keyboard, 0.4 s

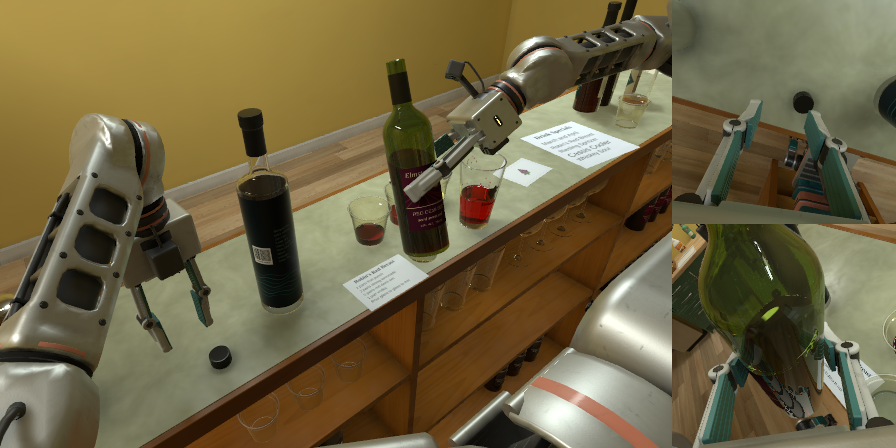R 95 356 590, -78 52 -34, -17 35 92, 72. L -242 463 415, 1 100 -1, 74 0 68, 52. Camera 568, -3 59 81, 100 5 0

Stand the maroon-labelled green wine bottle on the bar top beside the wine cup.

R> a72 f48 w12 i13 e2 j4 x10
